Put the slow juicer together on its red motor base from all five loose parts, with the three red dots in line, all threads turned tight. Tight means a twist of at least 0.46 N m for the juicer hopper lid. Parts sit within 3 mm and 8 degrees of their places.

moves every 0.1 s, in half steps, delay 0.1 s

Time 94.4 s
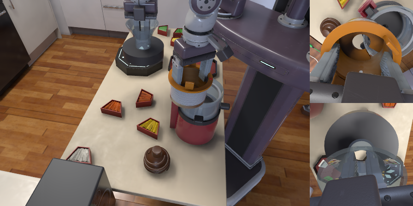C547 R493595410500600500400500509018e537487428 L529601363500600500591500541073e577491363

L557498542500498500500
L541508532
L524516518
L513522507501500499500
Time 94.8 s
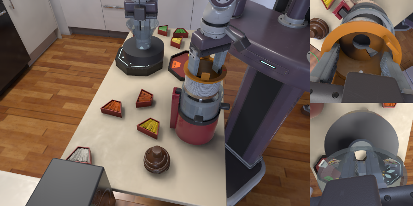C547 R493595410500600500400500509018e537487428 L540601371500600499591501542073e583489367

L506524503
L503522500
L503516500
L503508500
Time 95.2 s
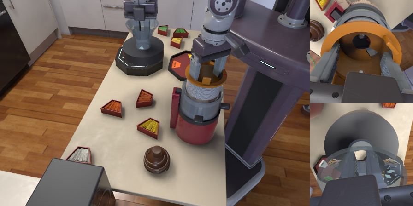C547 R493595410500600500400500509018e537487428 L541606372500600500591500542073e580491367

hold
hold
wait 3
L503496500
hold
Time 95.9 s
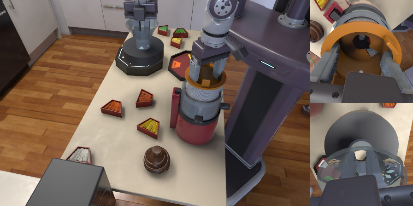C547 R493595410500600500400500509018e537487428 L541608372500600500591500542073e579491368

hold
hold
L503516500
L504534499
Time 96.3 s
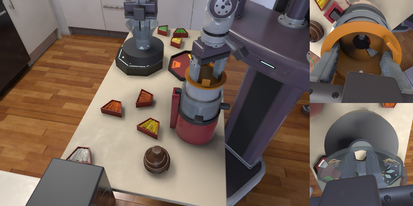C547 R493595410500600500400500509018e537487428 L541608372500600500591500542073e579491368

L504544499
L503546500
L503536500
L503524500
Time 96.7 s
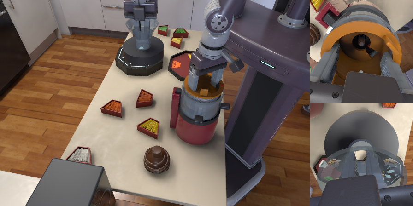C547 R493595410500600500400500509018e537487428 L541618372501600500591499542073e572497368

L503514500
L503510500
L503508500
L503506500
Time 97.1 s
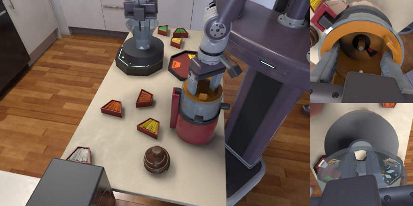C547 R493595410500600500400500509018e537487428 L541621372500600500591500542073e569499369

L503502500
hold
hold
L504502499
L503506500500500500490
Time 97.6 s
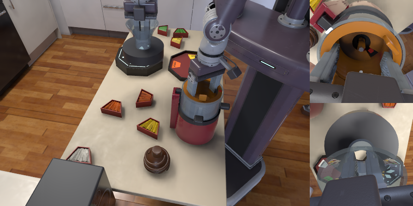C547 R493595410500600500400500509018e537487428 L541622372500600500591500542073e569500369

L503506500500500500490
L503502500500500500495
hold
hold
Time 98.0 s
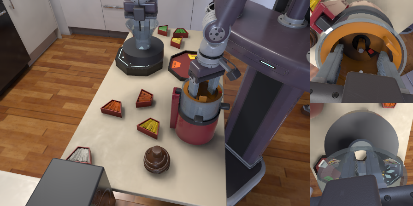C547 R493595410500600500400500509018e537487428 L541623372501600500591499542058e568501369

hold
L503494500
L503478500
L503460500
L503444500
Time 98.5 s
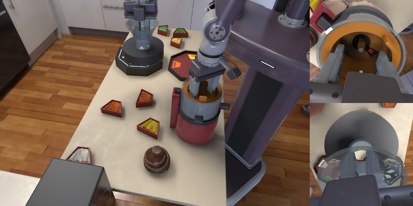C547 R493595410500600500400500509018e537487428 L541621372501600500591500542058e569500369

L501434496500498500500
L491426483500492500500
L476428465500484500500
L457458444500478500500
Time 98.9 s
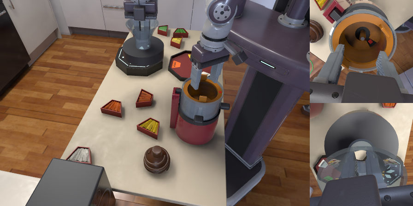C547 R493595410500600500400500509018e537487428 L540608371500600500590500544058e578492367

L443492427500474500500
L434516419500474500500
L434528419500476500500
L437534421499478501500
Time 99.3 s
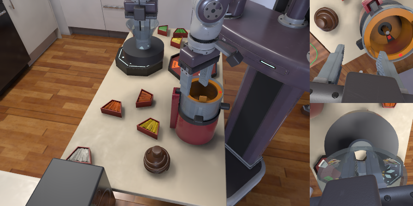C547 R493595410500600500400500509018e537487428 L529604357500600501581499559058e574494359

L441540423499478501500
L447552428499476501500
L451566435499476501500
L461580451497478503500
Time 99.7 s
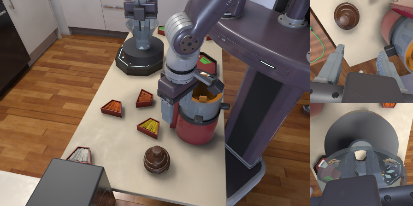C547 R493595410500600500400500509018e537487428 L517613341501600501570498572058e563504350

L476586468497480503500
L490570485499486501500
L497548494499492501500
L501526499499496501500
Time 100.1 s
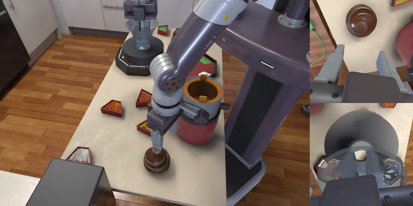C547 R493595410500600500400500509018e537487428 L510631333501600501558499581058e553520345

L503508500
hold
hold
L492518506
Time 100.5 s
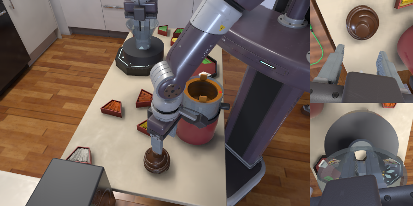C547 R493595410500600500400500509018e537487428 L510633333500600500558500582058e553521345

L483538511
L480548514
L483550511
L490550507
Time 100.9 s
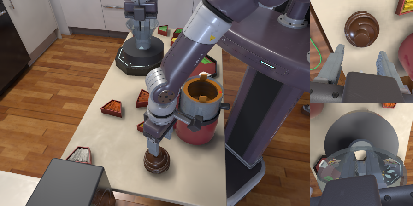C547 R493595410500600500400500509018e537487428 L507640335501600500558499582058e549527345

L497546503
L501536501
L503526500500500503460
L503514500500500500460
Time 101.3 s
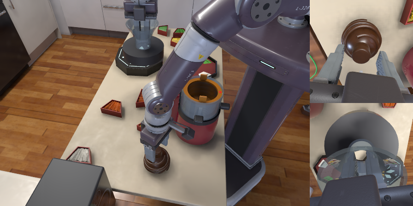C547 R493595410500600500400500509018e537487428 L506650336501600500558499582058e546536346

L501504499500500500460
L503500500500500500490
L503500500500500500490
L503500500500500500490
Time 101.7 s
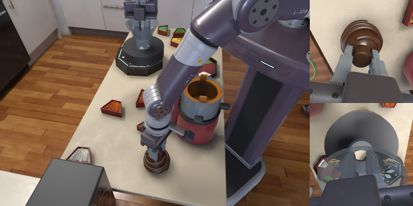C547 R493595410500600500400500509018e537487428 L506652336500600500558500582031e546538345

hold
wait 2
L503480500
L503456500
L500434500
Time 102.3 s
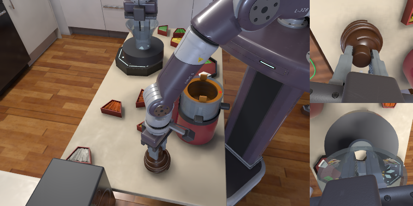C547 R493595410500600500400500509018e537487428 L506649336500600500558500582031e546537345

L504420501
L504404501
L506392503
L509388508
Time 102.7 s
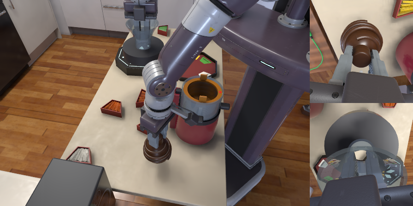C547 R493595410500600500400500509018e537487428 L506629337500600500558500582031e552520347

L514386514
L523388520
L530392527
L540400536
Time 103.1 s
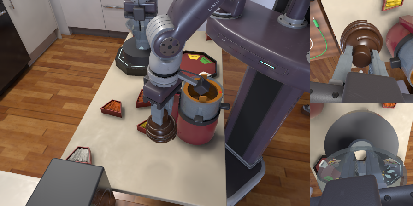C547 R493595410500600500400500509018e537487428 L509609340500600500558500582031e560508350

L549410548
L561428560
L570446569
L578464574
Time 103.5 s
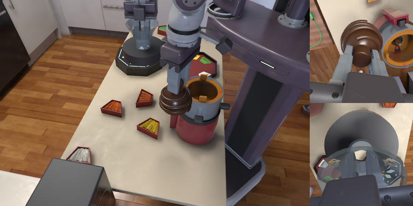C547 R493595410500600500400500509018e537487428 L522591353500600500558500582031e577491358

L581476577501498499500
L580488578
L576496574
L556512552
